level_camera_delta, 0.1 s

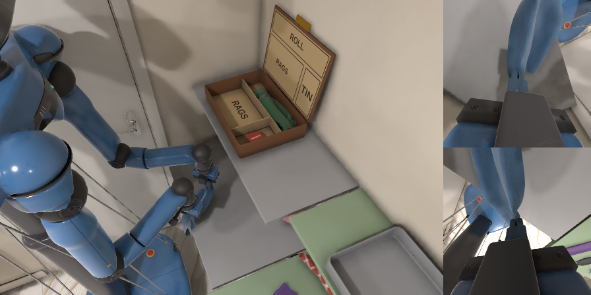R -169 1079 570, 4 100 1, 94 -3 -35, 2. L -112 1076 720, 4 100 1, -94 3 35, 2. Base. Camera 1196, -4 75 65, 100 5 0

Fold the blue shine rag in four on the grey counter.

R503475497500488495503 L487478505500488496498 B500500500
